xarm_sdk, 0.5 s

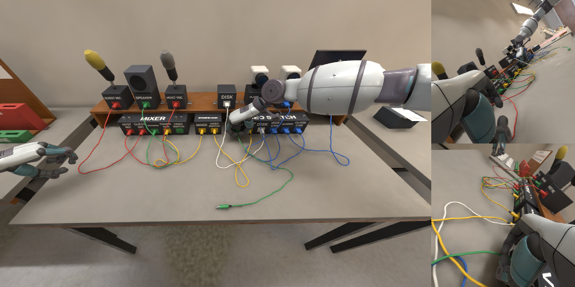R 763 -104 25, 10 -1 -100, 13 99 0, 0, tips 25 46 133, 29 67 135, 9 54 85. L 550 511 67, 32 -39 -86, -53 68 -51, 9, tips 24 -38 133, 26 -79 135, 8 -54 93. Base. Head 0 45. Camera 246 0 483, 71 0 -71, 0 -100 0
right.set_servo_cartesian([763.4, -103.5, 25.2, 179.9, 5.5, 172.5])
right.set_gripper_position(0)
right.move_thumb(25.1, 46.3, 132.7)
right.move_index(28.7, 66.6, 135.5)
right.move_middle(8.7, 54.2, 84.7)
left.set_servo_cartesian([549.5, 510.8, 66.9, -149.7, 0.3, -141.5])
left.set_gripper_position(62)
left.move_thumb(24.0, -37.7, 133.4)
left.move_index(26.1, -79.2, 135.0)
left.move_middle(8.4, -54.3, 92.7)
base.move(0.0, 0.0, 0.0)
head.move(0.0, 45.0)

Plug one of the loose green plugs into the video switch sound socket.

right.set_servo_cartesian([764.3, -103.5, 25.9, 179.8, 5.4, 172.3])
right.set_gripper_position(67)
right.move_thumb(24.4, 37.0, 132.7)
right.move_index(26.1, 79.4, 134.9)
right.move_middle(8.8, 54.0, 93.9)
left.set_servo_cartesian([549.8, 511.1, 67.0, -149.7, 0.2, -141.5])
left.set_gripper_position(66)
left.move_thumb(24.3, -38.0, 133.8)
left.move_index(26.3, -79.7, 135.2)
left.move_middle(8.1, -53.6, 92.3)
base.move(-0.3, 0.0, 0.0)
